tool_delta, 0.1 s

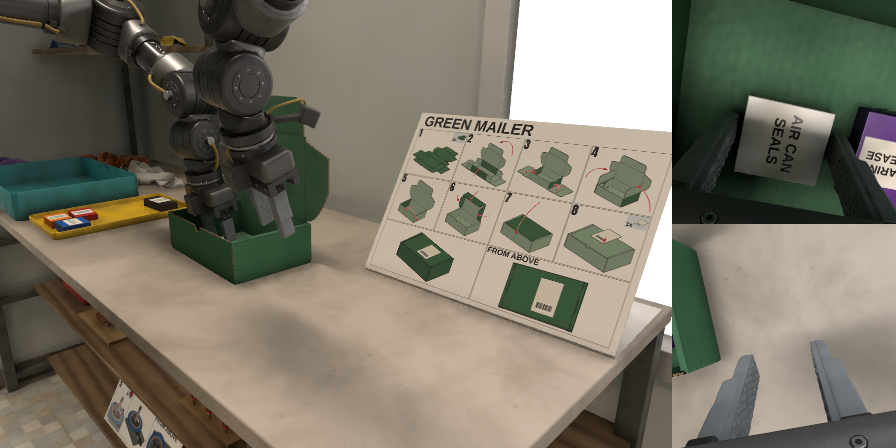R -86 214 712, 17 93 32, 64 14 -75, 40. L -223 336 975, 14 98 11, 64 0 -77, 68. Base. Camera 354, 0 29 96, 100 0 0

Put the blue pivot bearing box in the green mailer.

R500500500 L508500456500500500500 B500500500
